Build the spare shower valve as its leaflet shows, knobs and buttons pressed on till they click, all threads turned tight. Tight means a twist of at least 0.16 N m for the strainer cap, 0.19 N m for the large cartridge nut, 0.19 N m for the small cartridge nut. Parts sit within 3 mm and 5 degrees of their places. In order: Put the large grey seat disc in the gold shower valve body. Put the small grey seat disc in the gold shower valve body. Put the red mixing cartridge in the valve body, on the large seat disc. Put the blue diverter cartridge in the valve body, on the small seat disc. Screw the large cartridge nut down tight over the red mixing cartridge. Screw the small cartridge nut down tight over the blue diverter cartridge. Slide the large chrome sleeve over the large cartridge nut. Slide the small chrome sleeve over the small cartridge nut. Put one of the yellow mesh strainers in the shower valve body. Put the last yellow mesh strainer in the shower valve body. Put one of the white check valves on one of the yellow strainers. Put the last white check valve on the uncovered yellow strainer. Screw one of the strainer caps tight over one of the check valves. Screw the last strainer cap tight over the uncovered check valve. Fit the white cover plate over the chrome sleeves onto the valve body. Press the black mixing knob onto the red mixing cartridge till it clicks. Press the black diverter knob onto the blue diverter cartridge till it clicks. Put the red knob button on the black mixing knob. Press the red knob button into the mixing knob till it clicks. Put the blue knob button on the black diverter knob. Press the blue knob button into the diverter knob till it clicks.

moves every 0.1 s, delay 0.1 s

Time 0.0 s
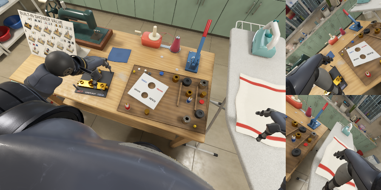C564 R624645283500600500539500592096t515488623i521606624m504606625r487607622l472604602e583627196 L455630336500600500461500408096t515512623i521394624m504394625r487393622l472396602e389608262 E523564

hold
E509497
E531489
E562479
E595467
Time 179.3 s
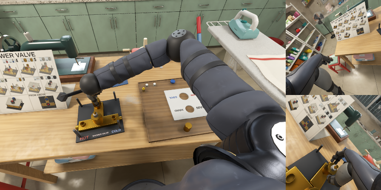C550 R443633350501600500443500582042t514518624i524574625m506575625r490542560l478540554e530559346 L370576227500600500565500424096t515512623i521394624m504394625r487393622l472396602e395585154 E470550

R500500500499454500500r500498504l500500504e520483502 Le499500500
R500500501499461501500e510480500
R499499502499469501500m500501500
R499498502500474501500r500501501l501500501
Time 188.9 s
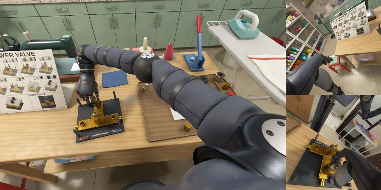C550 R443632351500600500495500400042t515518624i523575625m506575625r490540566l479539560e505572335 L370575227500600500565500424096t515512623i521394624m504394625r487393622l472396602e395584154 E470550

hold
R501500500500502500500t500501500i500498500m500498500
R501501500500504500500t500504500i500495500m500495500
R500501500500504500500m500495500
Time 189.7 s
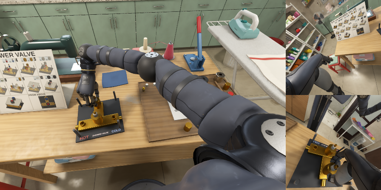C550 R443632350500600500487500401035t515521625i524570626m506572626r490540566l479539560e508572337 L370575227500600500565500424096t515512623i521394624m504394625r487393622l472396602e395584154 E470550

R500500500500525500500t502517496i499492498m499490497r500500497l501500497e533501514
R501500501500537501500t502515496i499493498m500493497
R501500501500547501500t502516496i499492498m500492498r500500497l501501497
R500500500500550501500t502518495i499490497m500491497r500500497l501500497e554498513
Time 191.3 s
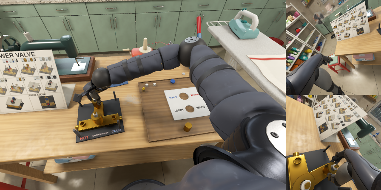C550 R443633350500600500427500568031t515524624i524569625m506569625r490543556l478542551e540565348 L370575227500600500565500424096t515512623i521394624m504394625r487393622l472396602e395585154 E470550

R500500501501552500500
R500499501501552500500e456511488
R500499502500552499500
R500500502500552499500e456511482
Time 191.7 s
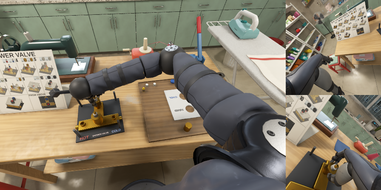C550 R443633351499600500495500600031t515523624i524569625m506569625r489543556l478542551e525571344 L370576227500600500565500424096t515512623i521394624m504394625r487393622l472396602e395585154 E470550

R500500501500552499500e458508480
R501500501500552499500t503524493m500491497e458495480
R501500501500552500500e462488481
R500499501500548500500
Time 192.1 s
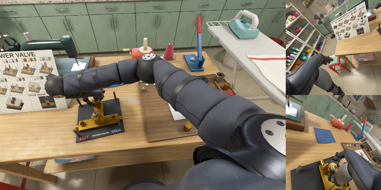C550 R443633351500600501566500575031t514523624i523568625m506569625r489543556l478542551e507573336 L370576227500600500565500424096t515512623i521394624m504394625r487393622l472396602e395585154 E470550

R500499501499530500500
R501499500499511500500
R501499500
hold
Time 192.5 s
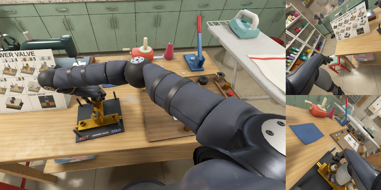C550 R443633351500600500589500546031t513523624i523568625m506569625r489543556l478542551e499572330 L370575227500600500565500424096t515512623i521394624m504394625r487393622l472396602e394584154 E470550

R501499500500499500500t503518496i499492498m500492498
R501499501500494500500t501506499i500497499m500497499
R500498501500488500500t500499500i500501500m500501500e507492506
R500498500500481500500t499498500i500502500m500502500
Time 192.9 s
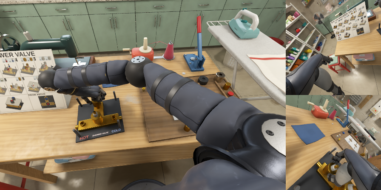C550 R443633351500600500586500552032t514522624i524568625m506569625r489543556l478542551e499572331 L370575227500600500565500424096t515512623i521394624m504394625r487393622l472396602e394584154 E470550

R500499500500474500500t499498500i500504500m500504500
R500500500499463500500t500497500i500504500m500504500
R500500500499453500500
R500500500500450500500t500499500i500502500r500499501l500500501e534484519
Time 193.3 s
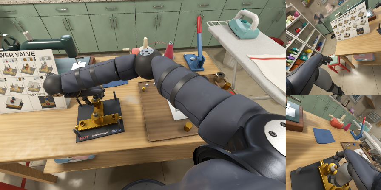C550 R443632351500600500553500585040t513518624i524573625m506574625r489543556l478542551e506568336 L370575227500600500565500424096t515512623i521394624m504394625r487393622l472396602e395584154 E470550

R501500499500449500500t501500500i500502500r500498504l501498503
R500500499500449500500r500499503l501498505e539486516
R500500499499449500500r500499506l500499503
R500500500499449500500m501501500l501498503e541490511
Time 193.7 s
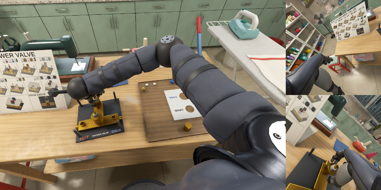C550 R443633351501600501479500598042t514518624i524575625m506575625r490542559l478540554e522562344 L370575227500600500565500424096t515512623i521394624m504394625r487393622l472396602e395585154 E470550

R501500500499449501500r500500504l501498503
R501500500499452501500r500500502l501499504e532489506
R500500500499455501500r500500502e521481502
R499499501499461501500
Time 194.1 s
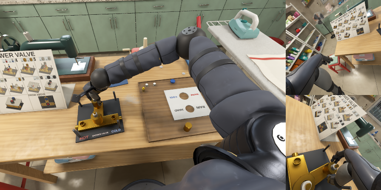C550 R443633350501600500418501557043t514518624i524575625m507576625r490541564l479539559e537558347 L370575227500600500565500424096t515512623i521394624m504394625r487393622l472396602e394584154 E470550

R499498502500469501500r500499501
R500499502500473501500r500499501
R500500501499474500500
R499500501500473500500e503519501
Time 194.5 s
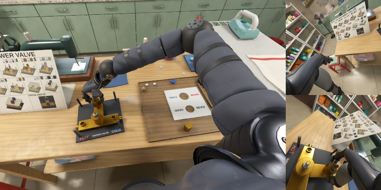C550 R443633350500600500401500513043t514518624i524575625m507576625r490540566l479539559e541553348 L370576227500600500565500424096t515512623i521394624m504394625r487393622l472396602e395585154 E470550

R499500500500472500500e505536500
R501500500500471500500e503542498
R501500501500468501500e495541495
R501500500500461500500e480535493
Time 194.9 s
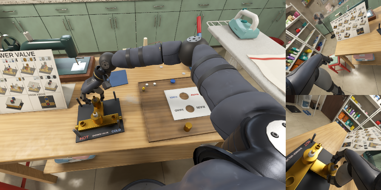C550 R443632350500600500404500471043t514518624i524575625m507576625r490540566l479539559e542565347 L370575227500600500565500424096t515512623i521394624m504394625r487393622l472396602e394585154 E470550

R501501500500454500500
R499500500500450500500
R499500500500448500500
R500500500501448499500
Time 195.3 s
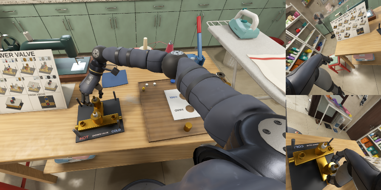C550 R443632350499600500444499417043t514518624i524575625m507576625r490540566l479539559e529575344 L370575227500600500565500424096t515512623i521394624m504394625r487393622l472396602e394584154 E470550

R500499500501453499500
R500498500501472499500
R500498500501490499500
hold
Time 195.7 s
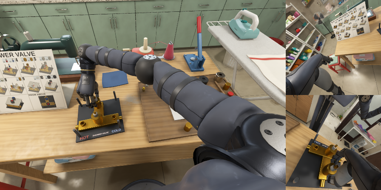C550 R444632350500600499495499400043t514518624i524575625m507576625r490540566l479539559e507574336 L370575227500600500565500424096t515512623i521394624m504394625r487393622l472396602e395584154 E470550

hold
hold
hold
R499500500
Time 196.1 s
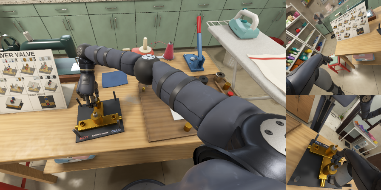C550 R443632350500600499496499400043t514518624i524575625m507576625r490540566l479539559e505573335 L370575227500600500565500424096t515512623i521394624m504394625r487393622l472396602e394584154 E470550

R499501501
hold
R500500500
hold
Rm500499500
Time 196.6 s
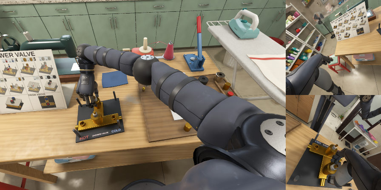C550 R443632350500600500496500400043t514518624i524575625m507576625r490540566l479539559e505573334 L370575227500600500565500424096t515512623i521394624m504394625r487393622l472396602e394584154 E470550

R500500500500501500500t501504500i500496500m500495500
R501501500500503500500e506498503
R501501500500504500500t500504500i500496500m500495500
R500500500500503500500t500504500i500496500m500495500
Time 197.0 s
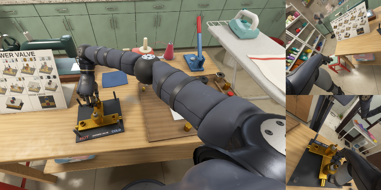C550 R443633350500600500493500400036t515521624i524572625m507572625r490540566l479539559e506573335 L370575227500600500565500424096t515512623i521394624m504394625r487393622l472396602e395585154 E470550

R500500500500504500500t500499500i500499500m500500499
R500500500500506500500t501508498i499497499m499495498r500500499l500500499
R500500500500512501500t502519496i499492498m499491497r500500497l501500497
R500500500500521501500t503525493i499489497m499488496
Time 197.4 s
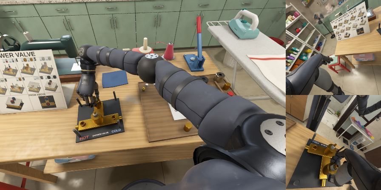C550 R443633350500600500485500401033t515522624i524570625m506570625r490540565l479539559e508573337 L370575227500600500565500424096t515512623i521394624m504394625r487393622l472396602e395585154 E470550

R501500500500532500500r500500497l501501497e543504516
R501500500500543500500t503524493i498487497m500488496r500500497l501501497
R500500500500549500500
R500500500500550501500r500501497l500500498e551496511
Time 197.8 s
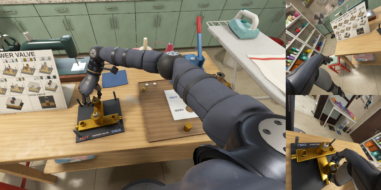C550 R443633351501600500436501423031t515524624i524569625m506569625r490540561l479540555e525575343 L370575227500600500565500424096t515512623i521394624m504394625r487393622l472396602e395585154 E470550

R500500500500546501500i498488497l500500498e540484509
R500500499500540501500
R500500500500536500500r500501498l500501498
R500500499500534500500
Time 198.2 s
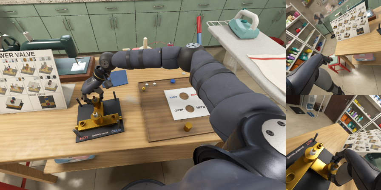C550 R443633350500600500403500477031t514523624i524569625m506569625r490541559l479540553e542570347 L370575227500600500565500424096t515512623i521394624m504394625r487393622l472396602e394584154 E470550

R499501499500534500500e506494501
R499501500500534500500t503525493r500501498l500501499
R499501500500535500500
R499501500500539500500
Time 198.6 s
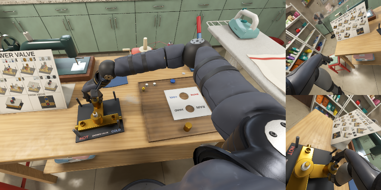C550 R443633350500600500404500527031t514523624i524569625m506569625r490542556l478541551e545567347 L370575227500600500565500424096t515512623i521394624m504394625r487393622l472396602e394584154 E470550

R499500500500543500500
R499500501500547500500
R499500501500551499500e465510494
R499500501501553499500
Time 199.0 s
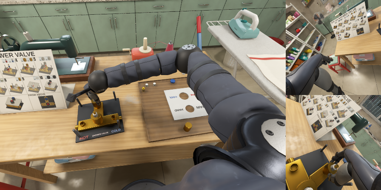C550 R443633350499600499440500580031t513523624i524569625m506569625r490542556l478541551e539571346 L370575227500600500565500424096t515512623i521394624m504394625r487393622l472396602e394584154 E470550

R498500501501553499500t505525492r500501500
R499500501500552499500e454512484
R499500501500552499500
R499501501500552499500t507526492e454499481
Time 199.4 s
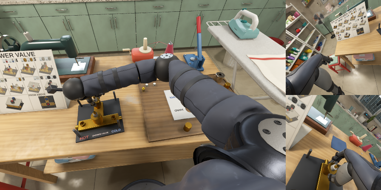C550 R443633351499600500504500600031t512523624i524568625m506568625r490543556l478541551e521576342 L370575227500600500565500424096t515512623i521394624m504394625r487393622l472396602e394584154 E470550

R500501501499552499500e456483483
R500500501499553498500e458475481
R499500501500549499500e462485479
R499500501500531499500
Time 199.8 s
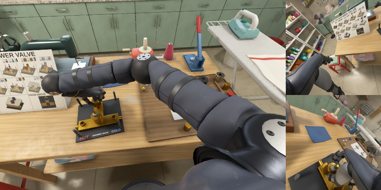C550 R443633351500600500579500562030t513523624i524568625m506569625r490543556l478541551e503572334 L370575227500600500565500424096t515512623i521394624m504394625r487393622l472396602e394584154 E470550

hold
hold
R500500501499501500500t508525493
hold
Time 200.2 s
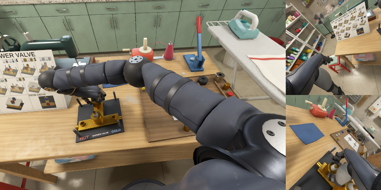C550 R443633351500600501588500547030t513523624i524569625m506569625r490543556l478541551e498571331 L370575227500600500565500424096t515512623i521394624m504394625r487393622l472396602e394585154 E470550

R500500501500500500500t505519496i499491498m500491498
R499499501500494500500t501507499i499497499m500497499
R499498501499488499500t499499500i500501500m500501500
R499499501499481499500t499498500i500502500m500502500
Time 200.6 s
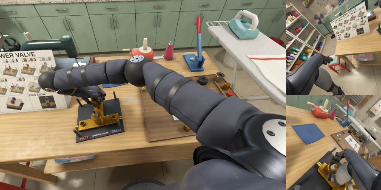C550 R443633351500600501586500552032t514523624i523570625m506570625r490543556l478541551e499571331 L370576227500600500565500424096t515512623i521394624m504394625r487393622l472396602e395585154 E470550

R500499501499474500500t500497500i500503500m500503500
R500499500499463500500t500497500i500503500m500503500e524487517
R501500500500453500500
R501500499500449500500r500498502l500499502e535483520
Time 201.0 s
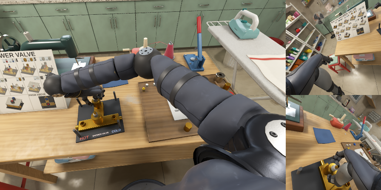C550 R443633351500600500561500579038t513520624i524573625m506573625r490543556l478541551e506568336 L370576227500600500565499424096t515512623i521394624m504394625r487393622l472396602e395585154 E470550

R501500499500449500500t501499500i500501500r500497504l500499503
R500500500500450500500i500501500r500498506l501498506
R500500500500449500500t501500500i500501500m501501500e539488513
R500499500500449500500t501500500i500501500l500500503
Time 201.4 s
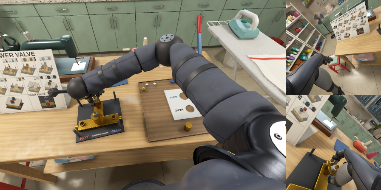C550 R442633351500600500479500598041t514518624i524574625m506575625r490540561l479539555e521562344 L370575227500600500565500424096t515512623i521394624m504394625r487393622l472396602e394584154 E470550

R501499499499450500500r500500502l500500502e538489509
R501500500499452500500r500500502l500500502
R500500501499454500500r500500502e521484503 Le498500502
R500500501499461501500r500500502l500500501
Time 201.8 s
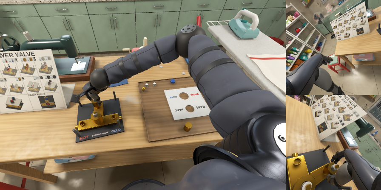C550 R443633350501600500418501557042t515518624i524575625m507575625r490540564l478539558e537556347 L370575227500600500565500424096t515512623i521394624m504394625r487393622l472396602e394584154 E470550

R500499501499470501500e505487500
R500499501499474501500
R499499502500475501500
R499501502500474500500e505522501
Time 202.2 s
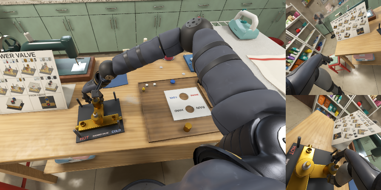C550 R443634350500600500401500514042t515518624i524575625m507575625r490540565l478539559e539552348 L370576227500600500565500424096t515512623i521394624m504394625r487393622l472396602e395585154 E470550

R500500501500472500500e506537501
R501500500500471500500e503541499
R500499500500469500500e495540496
R500500500500462500500e481536493
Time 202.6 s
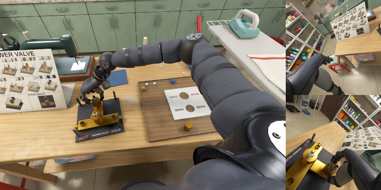C550 R443632350500600500404500473042t515518624i524575625m507575625r490540566l478539559e541563347 L370575227500600500565500424096t515512623i521394624m504394625r487393622l472396602e394584154 E470550

R501501500500454500500
R500501500500450500500
R500500500500448500500
R500500500501448500500
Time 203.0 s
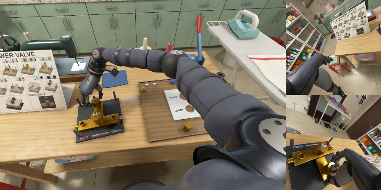C550 R443633350500600500443500418042t515518624i524575625m507575625r490540566l478539559e529575344 L370575227500600500565500424096t515512623i521394624m504394625r487393622l472396602e394585154 E470550

R500499500501452500500
R500499500501470499500
R500499500501489499500
hold
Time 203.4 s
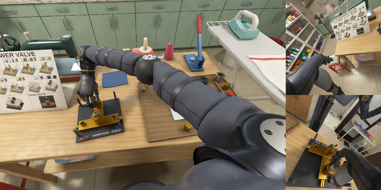C550 R443633350499600499495499400042t515518624i524575625m507575625r490540566l478539559e507574335 L370576227500600500565500424096t515512623i521394624m504394625r487393622l472396602e395585154 E470550

hold
hold
hold
R499500500501502500500t500505500i500496500m500495500
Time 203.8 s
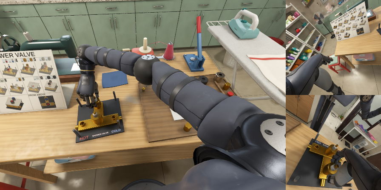C550 R443633350500600500495500400042t515518624i524575625m507575625r490540566l478539559e505573335 L370575227500600500565500424096t515512623i521394624m504394625r487393622l472396602e394585154 E470550

R500501500500504500500
Ri500496500m500494500
R501500500500503500500t500499500i500496500m500494500
R500500500500505500500t501500500i500501500m500499499
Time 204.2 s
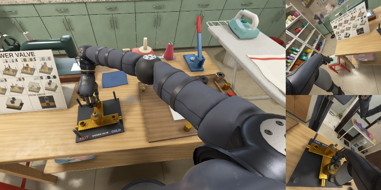C550 R443633350500600500491500400035t514521624i524571625m507571626r490540566l478539559e506574335 L370575227500600500565500424096t515512623i521394624m504394625r487393622l472396602e394585154 E470550

R500500500500508500500t502510498i500497499m499496498r500500499e508498507
R501500501500515500500t502521495i499493498m499492496r500500497l501500497
R501500501500525500500t503527492i499488497m499489496
R501500500500537500500t503524493m500489496r500500497
